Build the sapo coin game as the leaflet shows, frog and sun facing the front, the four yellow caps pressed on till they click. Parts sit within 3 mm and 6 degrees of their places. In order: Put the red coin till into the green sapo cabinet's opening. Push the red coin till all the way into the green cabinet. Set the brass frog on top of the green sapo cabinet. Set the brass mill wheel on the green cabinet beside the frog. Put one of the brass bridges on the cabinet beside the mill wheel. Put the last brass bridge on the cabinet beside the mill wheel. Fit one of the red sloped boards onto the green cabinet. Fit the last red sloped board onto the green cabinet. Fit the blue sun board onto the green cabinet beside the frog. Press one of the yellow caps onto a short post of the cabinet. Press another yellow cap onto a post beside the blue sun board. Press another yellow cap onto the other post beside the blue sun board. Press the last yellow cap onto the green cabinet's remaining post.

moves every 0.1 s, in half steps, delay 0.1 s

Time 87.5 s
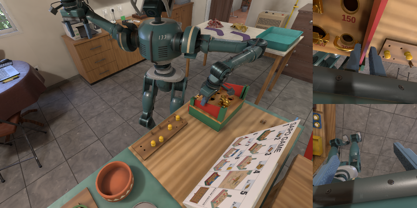C543 R397566465500600501408500540110e382546530 L554635402486598514425499434018e621586441

L542442487498520498500
L572478481496532499500
L587498477496538501500e515464542
L589500477494538501500
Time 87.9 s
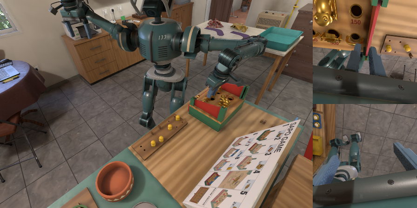C543 R397566465500600501408500540110e382545530 L565624399489598514415498448018e623581446

L589500475494540499500
L587502477493540497500
L585502478496540499500
L585502478496540499500
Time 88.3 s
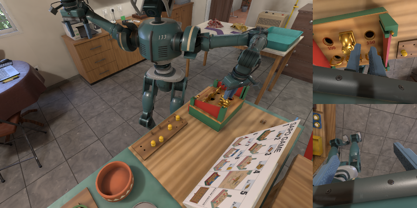C543 R397566465500600500408500540110e382545530 L584625394493599512403496474018e624576453

L587500475494540499500
L585500476494540499500
L585500476494540499500
L585502476494540499500
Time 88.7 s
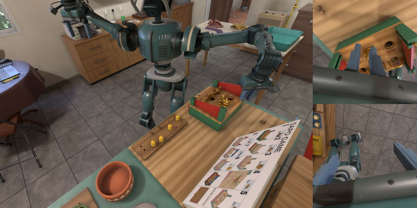C543 R397566465500600500408500540110e382545530 L604625388496599510400495507018e625574455

L585502476494540499500
L585506478496540499500
L585510476496540499500
L587514475494540499500
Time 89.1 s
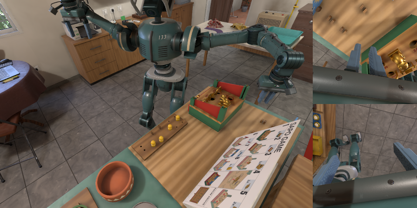C543 R397566465500600500408500540110e382545530 L620626383498600507405496532018e625575454

L585518476494540499500
L585522476494540499500
L584526474494540499500
L582526474495538497500
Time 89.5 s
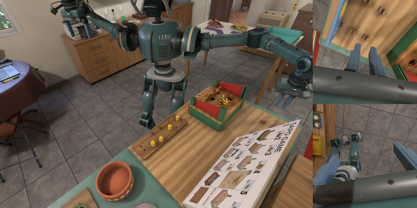C543 R397566465500600500408500540110e382545530 L639630378499600503419497558018e623579448

L567522479495532497500
L550518485496524499500
L528510490498514498500
hold
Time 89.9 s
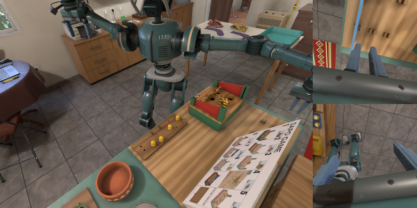C543 R397566465500600500408500540110e382545530 L652635373500600500433500574018e621585442

hold
hold
L502526489
L504554479
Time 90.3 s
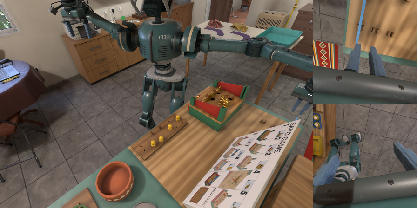C543 R397566465500600500408500540110e382545530 L652635373500600500433500575018e621586441

L504572472
L505574476
L503568487
L501560496
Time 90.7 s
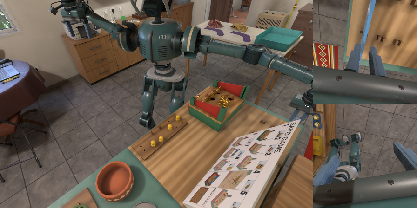C543 R397566465500600501408500540110e382545530 L653650368500600500433500575018e617594434

L502554500
L500548500
L500528500
L500508500
